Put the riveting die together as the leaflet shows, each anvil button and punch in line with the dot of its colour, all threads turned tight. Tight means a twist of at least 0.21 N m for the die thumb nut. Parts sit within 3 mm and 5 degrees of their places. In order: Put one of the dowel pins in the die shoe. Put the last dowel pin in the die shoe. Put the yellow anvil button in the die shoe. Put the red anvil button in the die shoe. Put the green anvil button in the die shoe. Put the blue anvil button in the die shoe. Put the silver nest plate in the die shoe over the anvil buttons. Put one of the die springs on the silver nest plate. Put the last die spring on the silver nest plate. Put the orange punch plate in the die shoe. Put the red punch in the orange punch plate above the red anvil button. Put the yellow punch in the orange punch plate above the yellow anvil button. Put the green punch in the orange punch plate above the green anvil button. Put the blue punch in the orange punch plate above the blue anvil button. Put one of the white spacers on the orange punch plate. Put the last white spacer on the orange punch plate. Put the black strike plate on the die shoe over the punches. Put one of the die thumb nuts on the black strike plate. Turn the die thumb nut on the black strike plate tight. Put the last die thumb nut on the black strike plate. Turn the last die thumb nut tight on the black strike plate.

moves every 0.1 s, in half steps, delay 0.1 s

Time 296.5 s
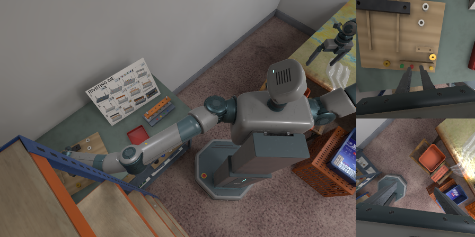C565 R703737450500600500600500497128e730630380 L364792303501600501569499573028e447705301

hold
L500502498
hold
hold
hold
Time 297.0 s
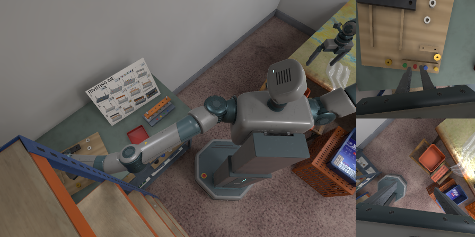C565 R703737450500600500600500497128e730630380 L364794302500600500568500574028e446707302

hold
hold
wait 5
L500512500
L498526500
L498534500
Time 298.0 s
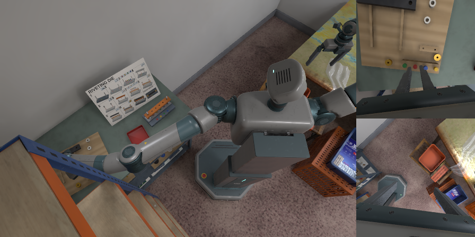C565 R703737450500600500600500497128e730630380 L364794302500600500568500574028e446707302

L500532500
L502520498
L502510500
L502502500500500500500
hold
